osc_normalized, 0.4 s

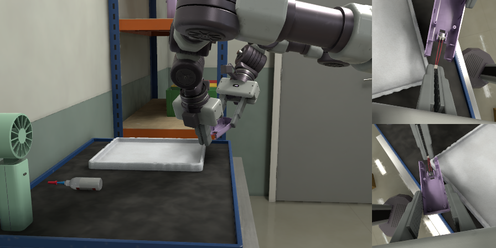R 538 184 101, -17 65 -74, 94 33 7, 40. L 508 276 65, 20 -44 -87, -95 -29 -8, 4. Camera -181 924 308, 75 -63 -20, -64 -76 0

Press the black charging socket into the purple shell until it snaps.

[0.000, 0.000, 0.000, 0.000, 0.000, 0.000, 0.97, -0.004, 0.000, -0.012, 0.000, 0.000, 0.000, 1.00]
